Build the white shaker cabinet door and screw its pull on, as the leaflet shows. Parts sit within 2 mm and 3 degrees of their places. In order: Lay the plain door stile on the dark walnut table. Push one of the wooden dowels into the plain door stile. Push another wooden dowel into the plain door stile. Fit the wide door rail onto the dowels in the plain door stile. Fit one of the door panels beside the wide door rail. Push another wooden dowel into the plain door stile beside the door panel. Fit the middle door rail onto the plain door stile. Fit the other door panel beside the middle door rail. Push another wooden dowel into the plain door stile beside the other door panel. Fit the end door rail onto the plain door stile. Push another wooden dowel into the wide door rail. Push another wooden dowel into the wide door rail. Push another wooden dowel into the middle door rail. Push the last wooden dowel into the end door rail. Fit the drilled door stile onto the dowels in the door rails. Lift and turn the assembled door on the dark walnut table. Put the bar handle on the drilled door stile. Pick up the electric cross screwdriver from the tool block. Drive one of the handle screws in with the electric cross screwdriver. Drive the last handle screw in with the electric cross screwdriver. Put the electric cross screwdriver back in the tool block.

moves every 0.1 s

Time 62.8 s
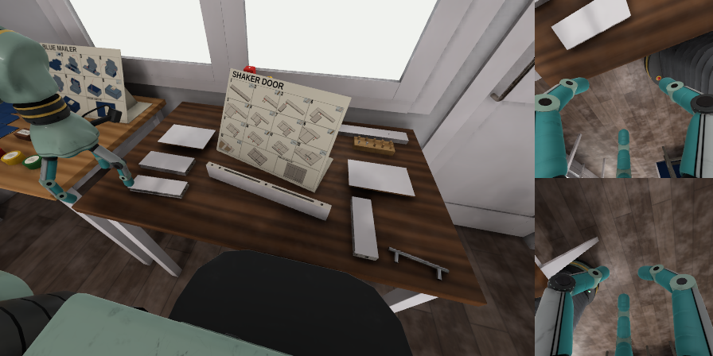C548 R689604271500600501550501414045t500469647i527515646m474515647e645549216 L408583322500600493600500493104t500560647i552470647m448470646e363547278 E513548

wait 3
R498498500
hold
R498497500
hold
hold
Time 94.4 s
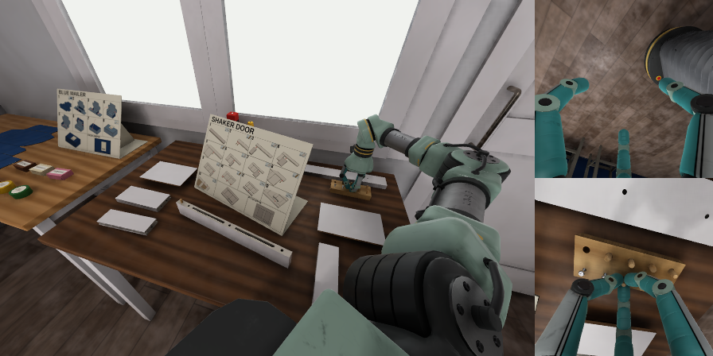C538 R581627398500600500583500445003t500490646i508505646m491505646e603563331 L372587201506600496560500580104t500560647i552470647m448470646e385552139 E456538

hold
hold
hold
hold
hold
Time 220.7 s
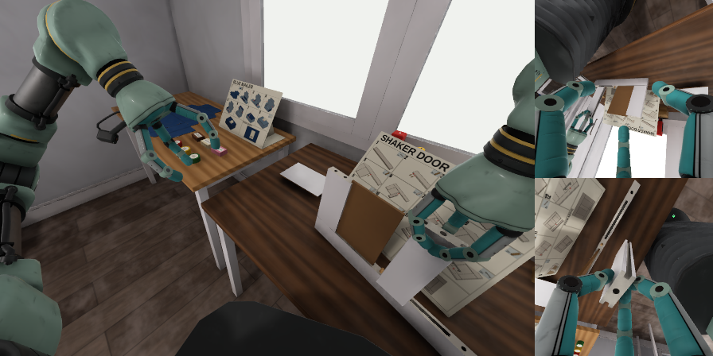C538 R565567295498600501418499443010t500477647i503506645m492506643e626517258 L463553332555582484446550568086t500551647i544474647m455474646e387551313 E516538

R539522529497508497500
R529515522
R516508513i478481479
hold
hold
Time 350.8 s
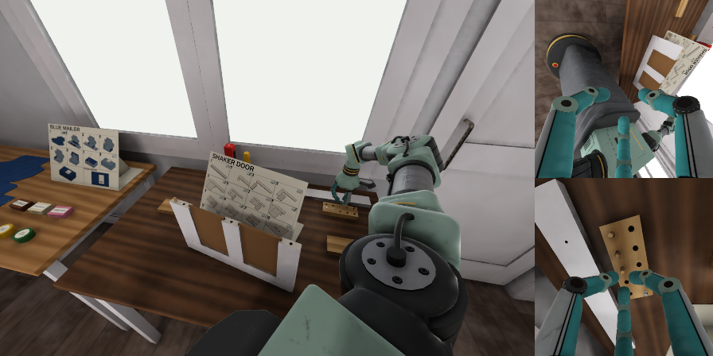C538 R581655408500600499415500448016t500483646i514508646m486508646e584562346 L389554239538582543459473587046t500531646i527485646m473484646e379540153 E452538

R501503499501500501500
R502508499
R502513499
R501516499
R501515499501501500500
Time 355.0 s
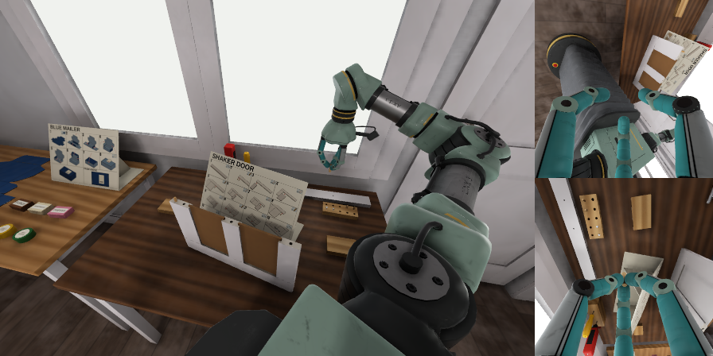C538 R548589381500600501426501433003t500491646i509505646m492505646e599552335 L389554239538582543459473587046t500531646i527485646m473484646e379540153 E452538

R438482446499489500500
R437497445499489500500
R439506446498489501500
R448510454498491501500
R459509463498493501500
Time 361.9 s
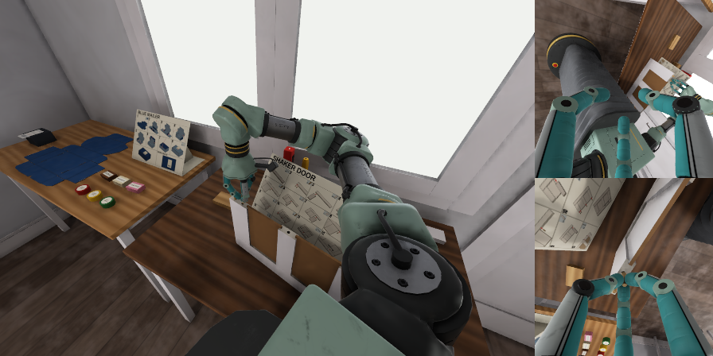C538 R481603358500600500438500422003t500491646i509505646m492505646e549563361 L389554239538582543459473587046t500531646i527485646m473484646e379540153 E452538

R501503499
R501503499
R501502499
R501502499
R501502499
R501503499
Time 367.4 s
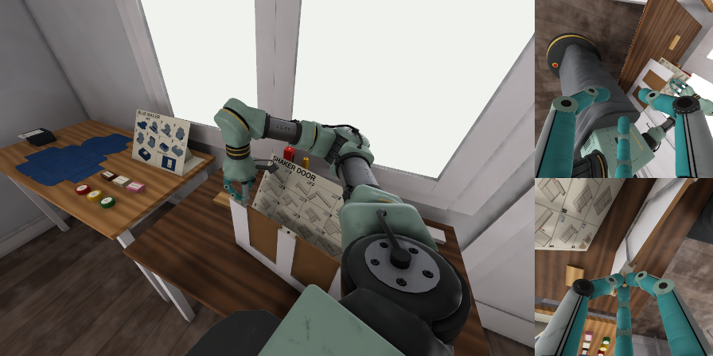C538 R481604358499600501438500422003t500491646i509505646m492505646e550564361 L389554239538582543459473587046t500531646i527485646m473484646e379540153 E452538

R501503499
hold
hold
hold
hold
R502500499500500500500
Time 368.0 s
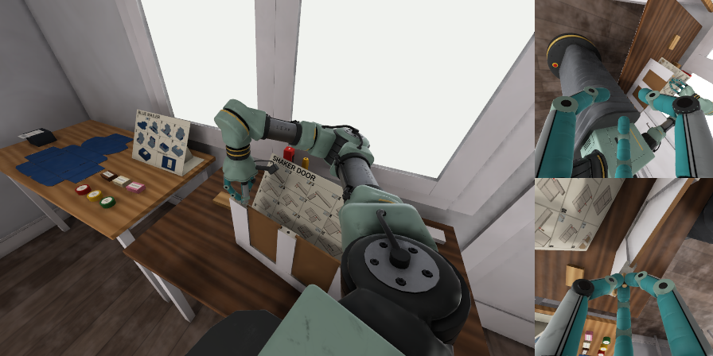C538 R481604358499600501438500422003t500491646i509505646m491505645e550564361 L389554239538582543459473587046t500531646i527485646m473484646e379540153 E452538

R503497499
R503494498
R503492498m508497497
hold
R502495499
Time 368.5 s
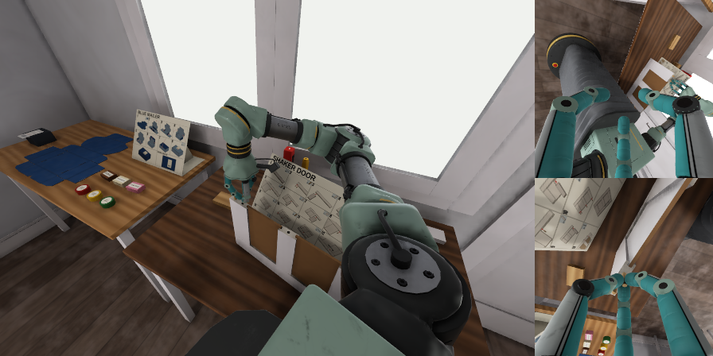C538 R482602358499600501438500422003t500491646i509505646m492505646e550563360 L389554239538582543459473587046t500531646i527485646m473484646e379540153 E452538

R501497499
hold
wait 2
R500499500
R500500500
R499500500
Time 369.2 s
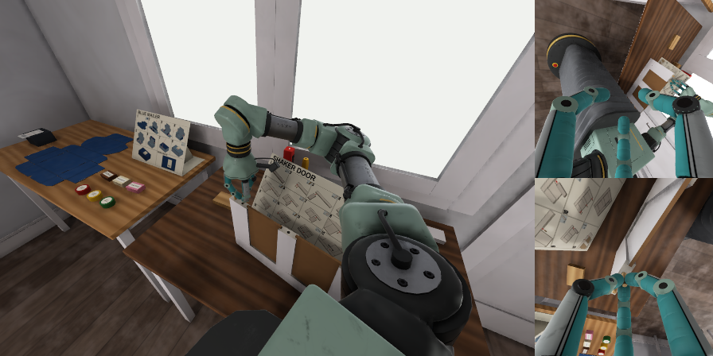C538 R482602358499600501438500422003t500491646i509505646m492505646e550563361 L389554239538582543459473587046t500531646i527485646m473484646e379540153 E452538

R499501500
R500502500m507495495
R500503500
R501503499
R501502499
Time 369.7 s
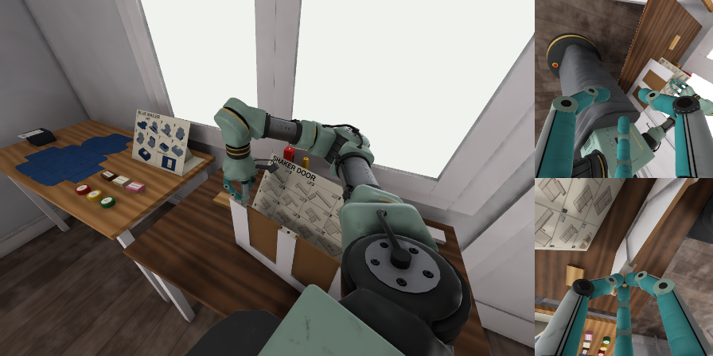C538 R481603358499600501438500422003t500491646i509505646m492505646e550564361 L389554239538582543459473587046t500531646i527485646m473484646e379540153 E452538

R501502499
R501502499
R501502499
R501503499
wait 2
Rm507497497
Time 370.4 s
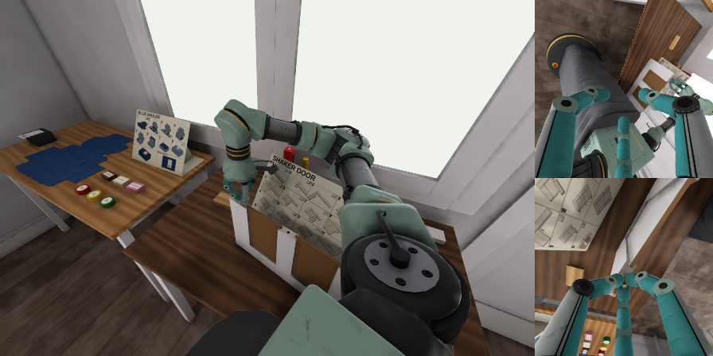C538 R481604358499600501438500422003t500491646i509505646m492504645e550564361 L389554239538582543459473587046t500531646i527485646m473484646e379540153 E452538

hold
hold
R502499499500500500500
R503496499
R503494499
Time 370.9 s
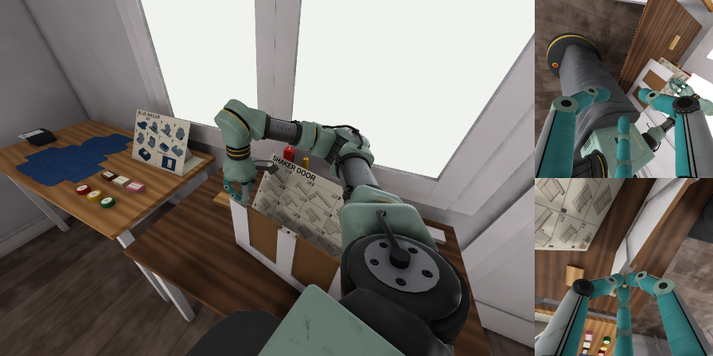C538 R482604358499600501437500422003t500491646i509505646m491505646e550564361 L389554239538582543459473587046t500531646i527485646m473484646e379540153 E452538

R503492498
R502493498
hold
hold
hold
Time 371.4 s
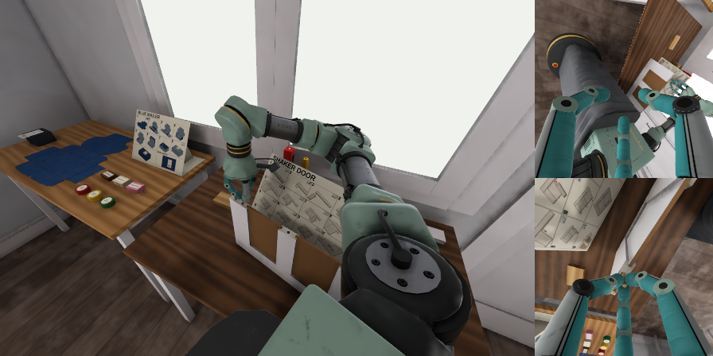C538 R482602358499600501438500422003t500491646i509505646m491505646e550563361 L389554239538582543459473587046t500531646i527485646m473484646e379540153 E452538

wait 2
R500500500
hold
R500501500
R500502500
R500503499
R501503499
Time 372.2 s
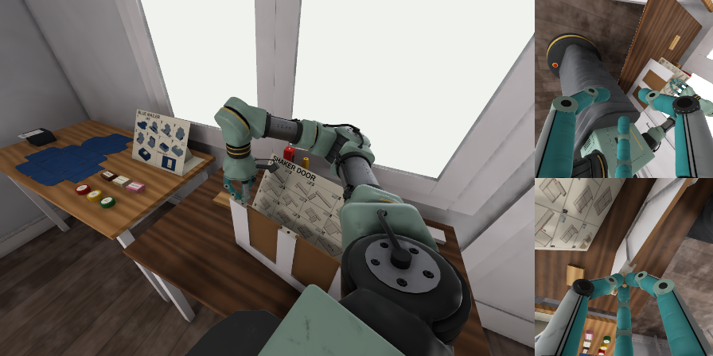C538 R482603358499600501438500422003t500491646i509505646m491505646e550564361 L389554239538582543459473587046t500531646i527485646m473484646e379540153 E452538

R501503499
R501502499
R501502499
R501502499
R501503499
hold
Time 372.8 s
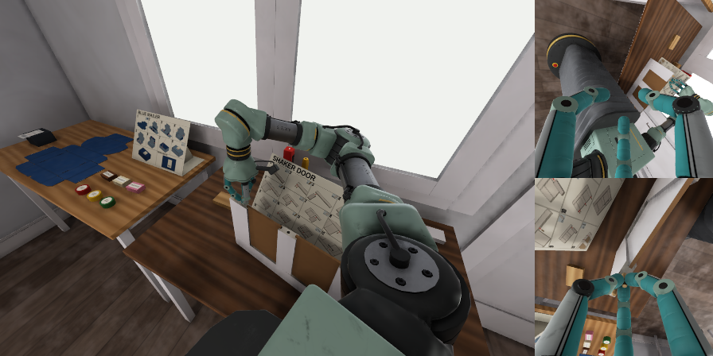C538 R482604358499600501437500422003t500491646i509505646m491505646e550564361 L389554239538582543459473587046t500531646i527485646m473484646e379540153 E452538

hold
hold
R502500499
R502497499500500500500
R503494499
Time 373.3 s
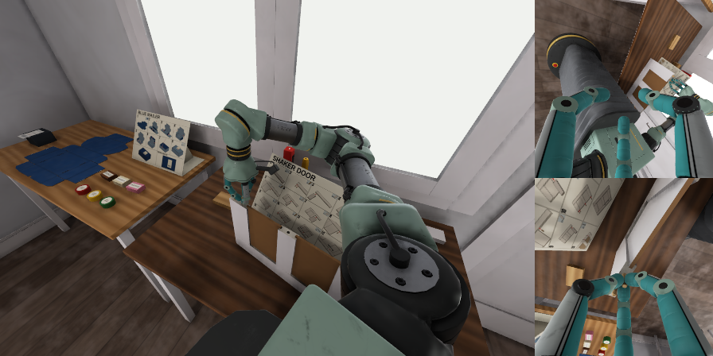C538 R482604358499600501437500422003t500491646i509505646m491505646e550564361 L389554239538582543459473587046t500531646i527485646m473484646e379540153 E452538

R503492498i493497496m508496495
hold
hold
R501497499
hold
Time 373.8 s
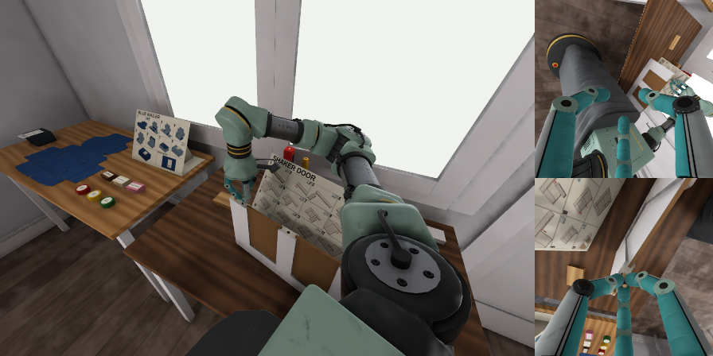C538 R482602358499600501437500422003t500491646i509505646m492505646e551563361 L389554239538582543459473587046t500531646i527485646m473484646e379540153 E452538

hold
hold
R500499500
R499500501
R498501502
R498501502
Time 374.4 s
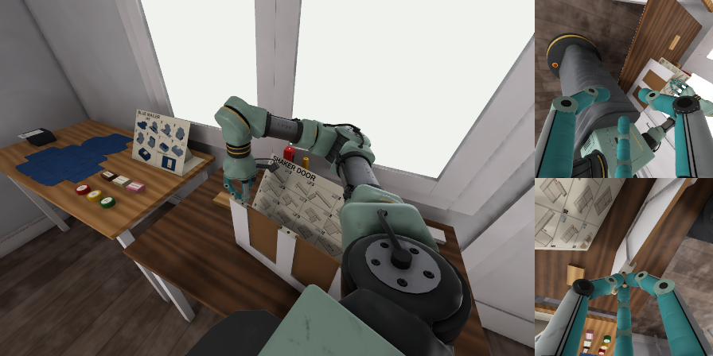C538 R482602358499600501437500422003t500491646i509505646m492505646e550563361 L389554239538582543459473587046t500531646i527485646m473484646e379540153 E452538

R499502501
R500502500
R500503499
R501503499
hold
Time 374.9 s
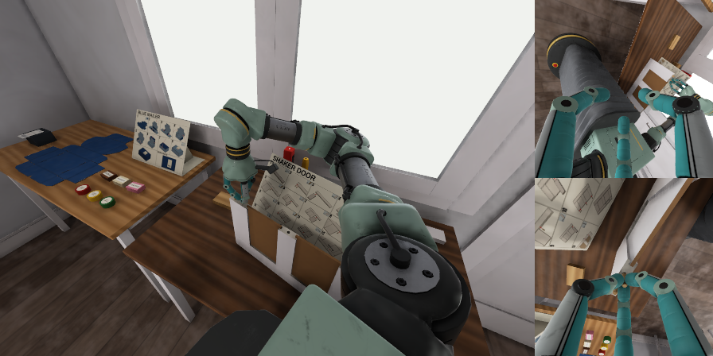C538 R481604359499600501437500422003t500491646i509505646m492505646e550564361 L389554239538582543459473587046t500531646i527485646m473484646e379540153 E452538

R501502499
R501502500
R501502499
hold
R501501499
hold
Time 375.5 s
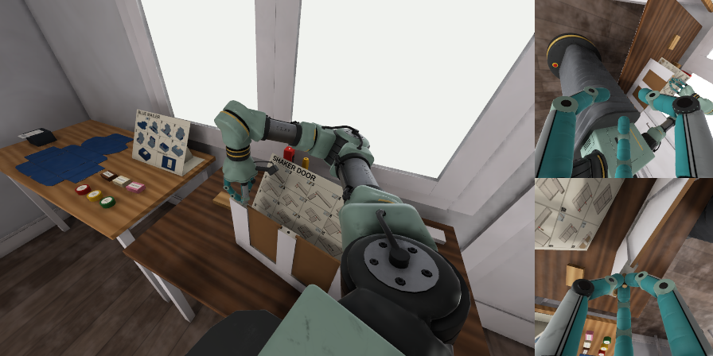C538 R481605359498600501437500422003t500491646i509505645m491505645e550565361 L389554239538582543459473587046t500531646i527485646m473484646e380540153 E452538

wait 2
Rt500502499i496498498m504498498
Rt500499500i499500500m501500500
Rt500498500i501501500m499501500
Rt500497500i503501500m498501500
Rt500497500i504502500m497502500
Rt500492500i507504500m493504500
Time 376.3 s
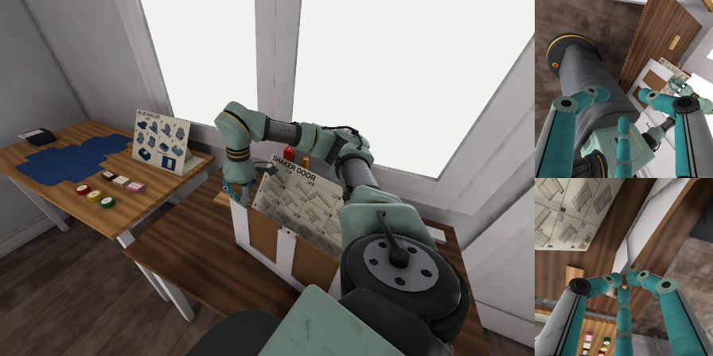C538 R481605359499600501437500422011t500487646i512507646m488507646e550565360 L389554239538582543459473587046t500531646i527485646m473484646e379540153 E452538

Rt500483501i514508501m486508501
R501498499t500483501i513508501m486508501
Ri510506501
hold
hold
hold
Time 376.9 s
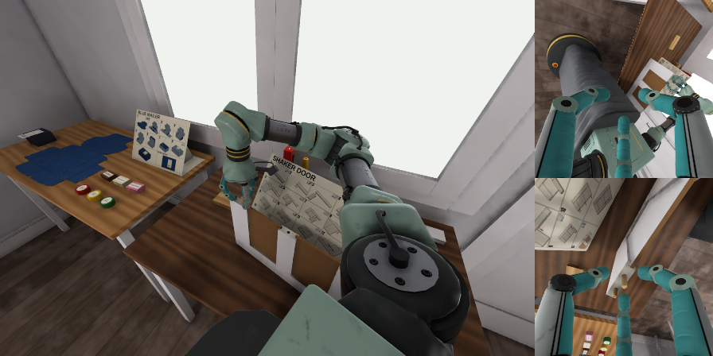C538 R481605359499600501437500422045t500469647i527515647m474515647e550565360 L389554239538582543459473587046t500531646i527485646m473484646e379540153 E452538

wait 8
R500501498
R498506496499499499500
R497516495
R498529496
R499541497
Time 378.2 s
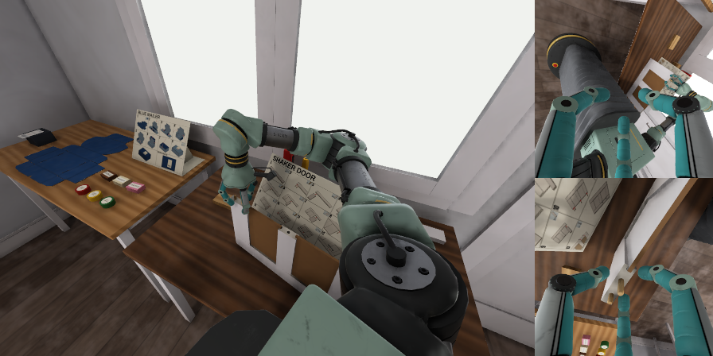C538 R480611358500600500438500421045t500469647i527515647m474515647e549567360 L389554239538582543459473587046t500531646i527485646m473484646e380540153 E452538

R500548498
R501546499500500500500
R501539499
R501528499
R501520499
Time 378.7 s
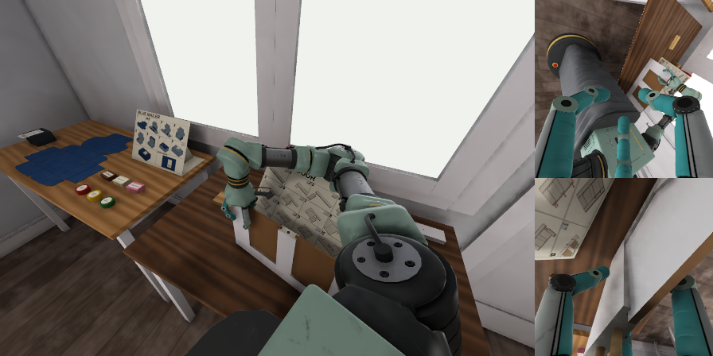C538 R480627357500600500438500421045t500469647i527515647m474515647e550576359 L389554239538582543459473587046t500531646i527485646m473484646e379540153 E452538

R501514499
R501512499
R501514500
R502515500
R502517500
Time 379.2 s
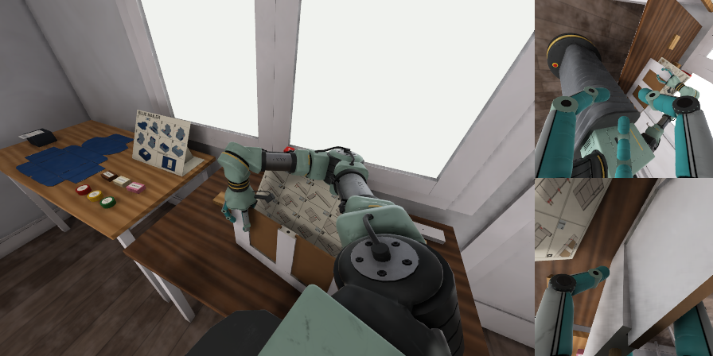C538 R480630358499600501438500422045t500469647i527515647m474515647e550578359 L389554239538582543459473587046t500531646i527485646m473484646e379540154 E452538

R502519500
R502519499
hold
R503516499
hold
hold
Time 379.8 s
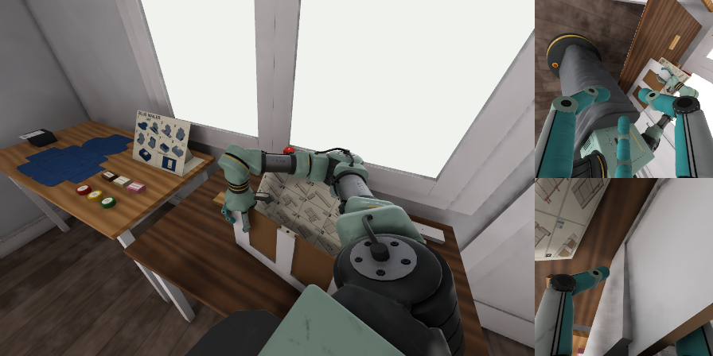C538 R479631359498600502438500422045t500469647i527515647m474515647e550579359 L389554239538582543459473587046t500531646i527485646m473484646e379540154 E452538

R504508499
R503499499
R503483499
R502463499
R502438500
R501419499
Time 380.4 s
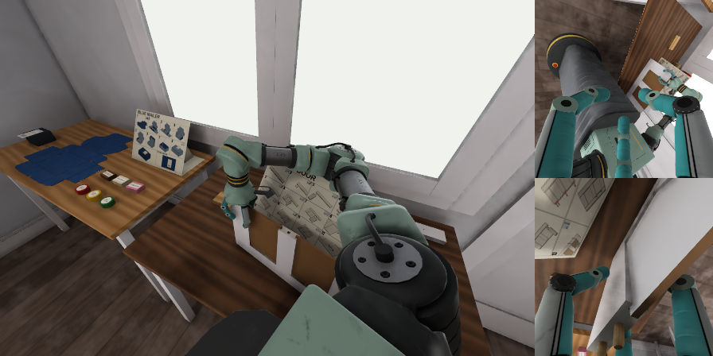C538 R480622357500600500438500422045t500469647i527515647m474515647e550574359 L389554239538582543459473587046t500531646i527485646m473484646e380540152 E452538

R501409498
R505409500e493444507
R525430511500503500500
R549455524499505500500
R570479535499507500500
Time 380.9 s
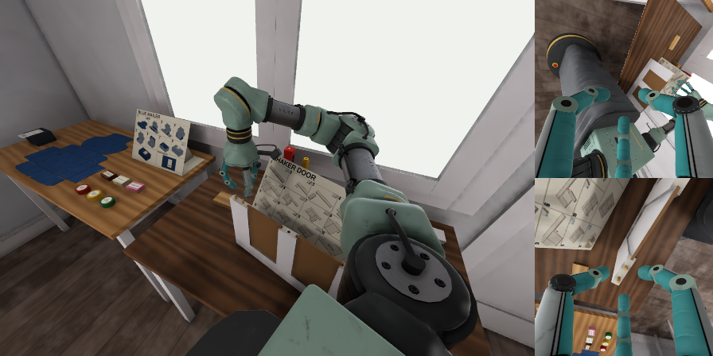C538 R485592361500600501437500423045t500469647i527515647m474515647e553555361 L389554239538582543459473587046t500531646i527485646m473484646e380540153 E452538

R581491540499508500500
R585497542500509500500
R585499542500509500500
R585499541501509500500
R584499541501509499500
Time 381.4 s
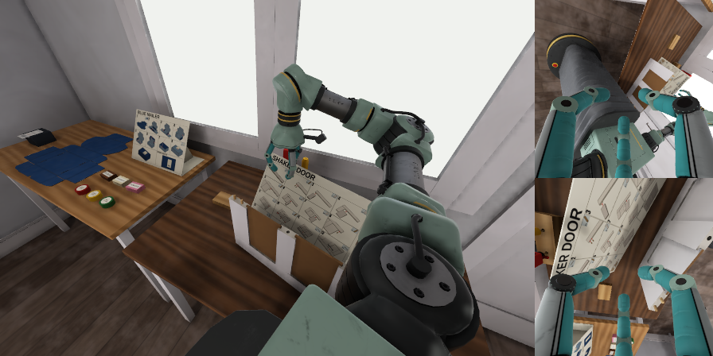C538 R516590377499600500428499431045t500469647i527515647m474515647e578553350 L389553239538582543459473587046t500531646i527485646m473484646e379540153 E452538

R585499541501509499500
R585499541500509499500
R585499541500509499500
R585500541500509499500
R583506541501509499500
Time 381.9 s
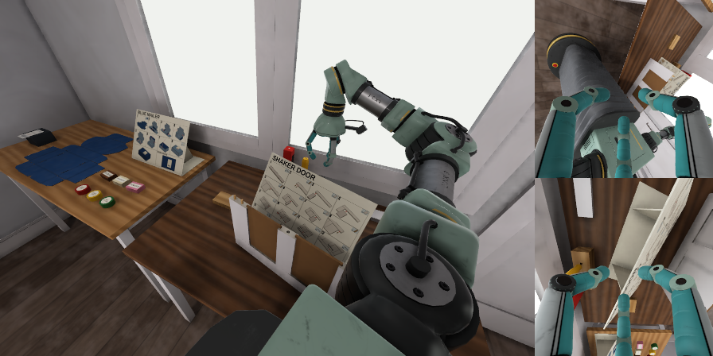C538 R549590394499600499420499440045t500469647i527515647m474515647e591553342 L389554239538582543459473587046t500531646i527485646m473484646e379540153 E452538

R580516539501508500500
R569536534501507499500
R556555527501506499500
R536572517
R520579509
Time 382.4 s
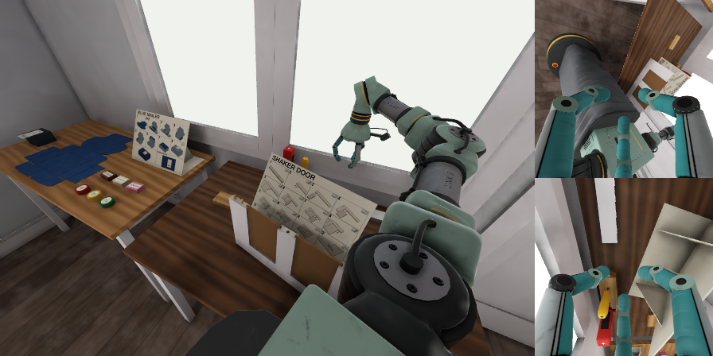C538 R574602406500600499415499447045t500469647i527515647m474515647e593554340 L389554239538582543459473587046t500531646i527485646m473484646e379540153 E452538

R507572503
R501558500
R499536499
R499518498
hold
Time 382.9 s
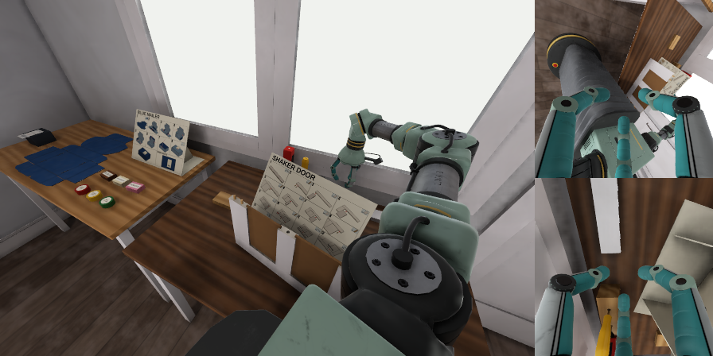C538 R578627408500600500415500448045t500469647i527515647m474515647e593556340 L389554239538582543459473587046t500531646i527485646m473484646e379540153 E452538

hold
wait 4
R499498498
R498498498
hold
hold
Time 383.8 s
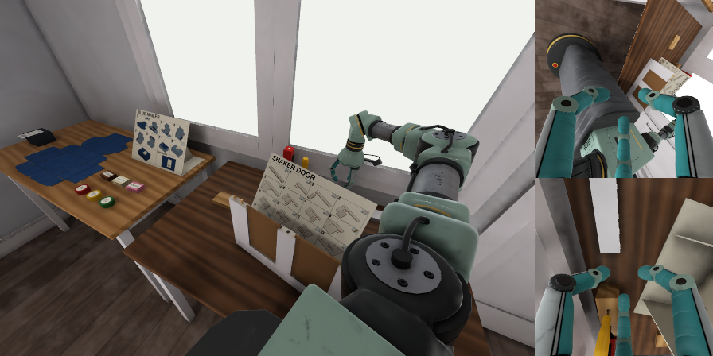C538 R577627408500600500415500448045t500469647i527515647m474515647e593556340 L389554239538582543459473587046t500531646i527485646m473484646e379540153 E452538

hold
B499500499
B493499490
B482498473
B470498454
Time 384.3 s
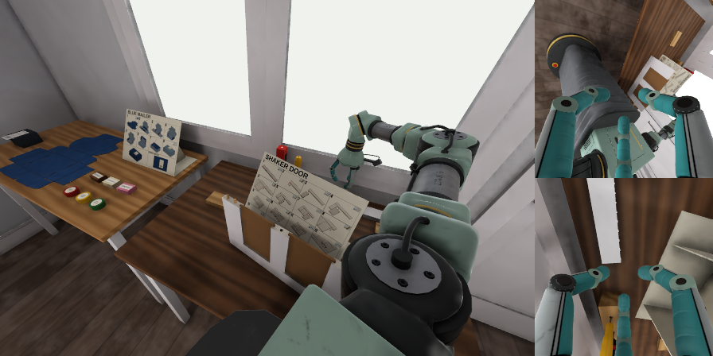C538 R578627407501600500415501448045t500469647i527515647m474515647e595556339 L390554238538582543459473587046t500531646i527485646m473484646e381539152 E452538

B461497441
B456497436
B458497439
B466498449
B479498466
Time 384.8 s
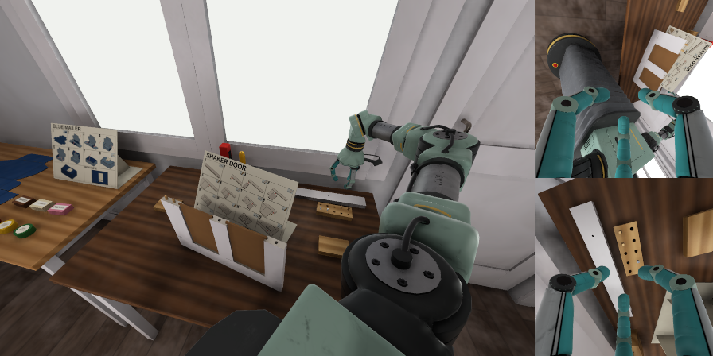C538 R575627408499600501415500448045t500469647i527515647m474515647e587556343 L388553239537582544459472587046t500531646i527485646m473484646e376540153 E452538

hold
hold
hold
hold
hold
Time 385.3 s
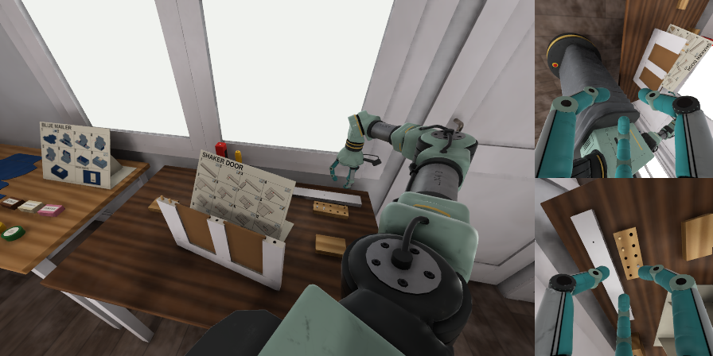C538 R577627408500600500415500448045t500469647i527515647m474515647e594556339 L389554239538582543459473587046t500531646i527485646m473484646e380539152 E452538

hold
hold
hold
hold
hold
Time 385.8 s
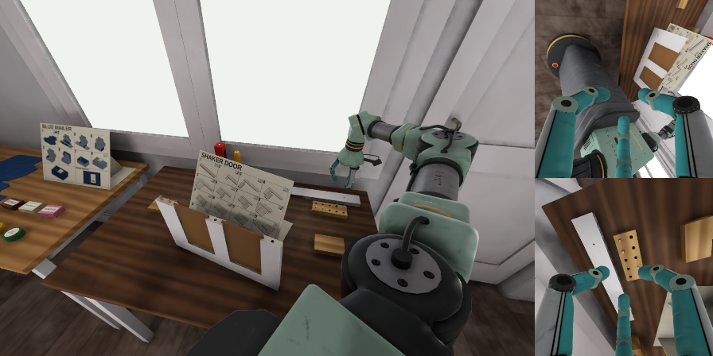C538 R577627408500600500415500448045t500469647i527515647m474515647e593556340 L389554239538582543459473587046t500531646i527485646m473484646e379540153 E452538

hold
hold
R501511498t500502500i498499500m502499500
R501527498t500511500i491495500m509495500
R501550499t500513500i489494500m511494500
